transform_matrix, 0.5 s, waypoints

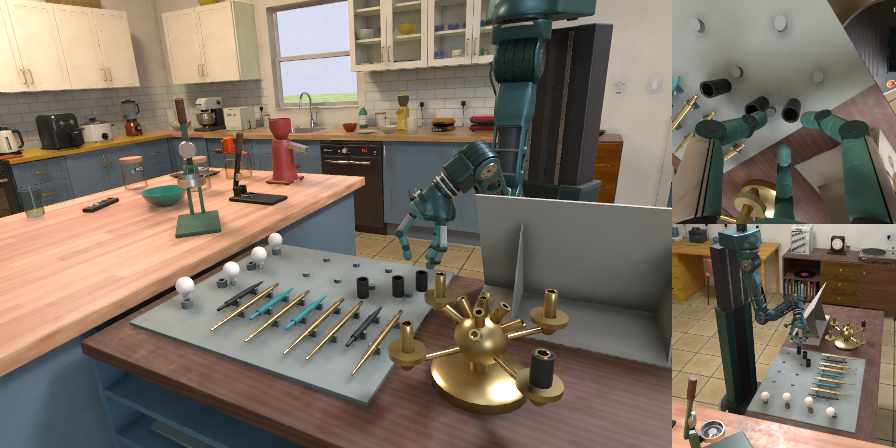R 437 26 94, 17 -10 -98, -69 70 -19, 46, tips 0 -31 152, 27 16 152, -27 16 153. Base. Camera 1100 657 481, -54 -78 -31, -81 58 -6
matrix: -0.702 -0.691 0.174 0.437 -0.711 0.697 -0.097 0.026 -0.054 -0.192 -0.980 0.094; gripper: 0.046; thumb: 0.000 -0.031 0.152; index: 0.027 0.016 0.152; middle: -0.027 0.016 0.153
base: 0.000 0.000 0.000

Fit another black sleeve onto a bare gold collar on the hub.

matrix: -0.704 -0.689 0.174 0.432 -0.708 0.699 -0.102 0.021 -0.051 -0.195 -0.979 0.076; gripper: 0.047; thumb: 0.000 -0.032 0.152; middle: -0.028 0.016 0.153
base: -0.001 0.000 0.000
